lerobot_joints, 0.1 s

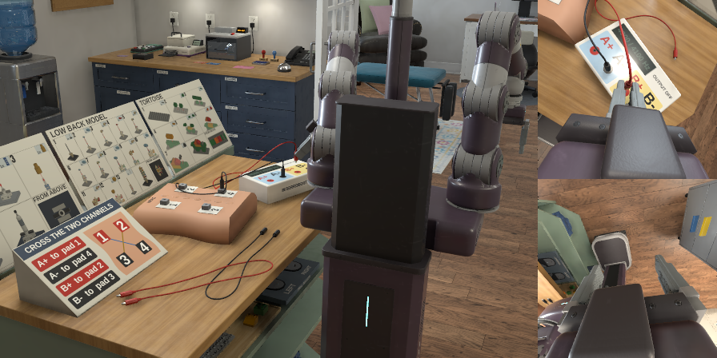R joints 8 1 2 122 0 55 -8, 345 -228 1054, 0 0 -100, 0 -100 0, 94. L joints 11 31 12 106 126 -54 -38, 385 404 937, -24 62 -75, 93 36 1, 12. Torso joints 665. Base. Camera -1510 -311 1600, 86 37 -35, 40 -92 0
{"right_j1.pos": 7.9, "right_j2.pos": 0.7, "right_j3.pos": 2.3, "right_j4.pos": 121.9, "right_j5.pos": 0.0, "right_j6.pos": 55.1, "right_j7.pos": -7.9, "right_grip.pos": 100, "left_j1.pos": 11.4, "left_j2.pos": 30.8, "left_j3.pos": 11.9, "left_j4.pos": 106.2, "left_j5.pos": 126.1, "left_j6.pos": -54.2, "left_j7.pos": -38.4, "left_grip.pos": 13, "t1.pos": 665.4, "forward.pos": 0.0, "left.pos": 0.0, "turn_left.pos": 0.0}

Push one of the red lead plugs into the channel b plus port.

{"right_j1.pos": 7.9, "right_j2.pos": 0.7, "right_j3.pos": 2.3, "right_j4.pos": 121.9, "right_j5.pos": 0.0, "right_j6.pos": 55.1, "right_j7.pos": -7.9, "right_grip.pos": 100, "left_j1.pos": 11.4, "left_j2.pos": 30.8, "left_j3.pos": 11.9, "left_j4.pos": 106.2, "left_j5.pos": 126.1, "left_j6.pos": -54.2, "left_j7.pos": -38.4, "left_grip.pos": 0, "t1.pos": 665.4, "forward.pos": 0.1, "left.pos": 0.1, "turn_left.pos": 0.0}
